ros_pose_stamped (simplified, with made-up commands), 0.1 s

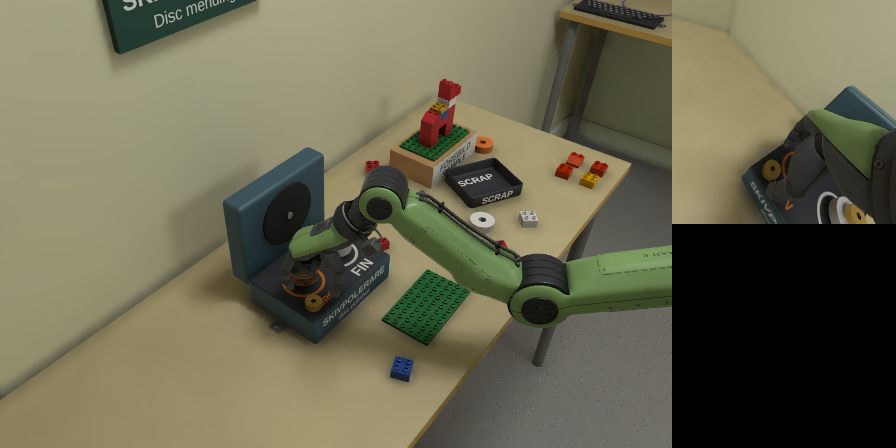R 730 -66 107, 0 5 -100, 99 13 0, 40, tips 15 10 124, 16 85 125, 6 43 74, -10 40 66. Base. Camera 460 592 848, 25 -72 -65, -94 -33 0
pose: {position: {x: 0.7303, y: -0.0661, z: 0.1067}, orientation: {x: -0.661, y: -0.750, z: -0.020, w: 0.019}}
gripper: {position: 0.0395}
thumb: {thumb_x: 0.0151, thumb_y: 0.0097, thumb_z: 0.1243}
index: {index_x: 0.0155, index_y: 0.0853, index_z: 0.1252}
middle: {middle_x: 0.0058, middle_y: 0.0431, middle_z: 0.0744}
ring: {ring_x: -0.0099, ring_y: 0.0402, ring_z: 0.0657}
base: {forward: 0.0000, left: 0.0000, turn_left: 0.000}

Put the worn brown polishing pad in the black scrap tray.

pose: {position: {x: 0.7352, y: -0.0734, z: 0.1225}, orientation: {x: -0.701, y: -0.710, z: -0.046, w: 0.036}}
gripper: {position: 0.0431}
thumb: {thumb_x: 0.0152, thumb_y: 0.0065, thumb_z: 0.1242}
index: {index_x: 0.0155, index_y: 0.0871, index_z: 0.1252}
middle: {middle_x: 0.0058, middle_y: 0.0431, middle_z: 0.0737}
ring: {ring_x: -0.0099, ring_y: 0.0405, ring_z: 0.0651}
base: {forward: 0.0001, left: 0.0000, turn_left: 0.000}
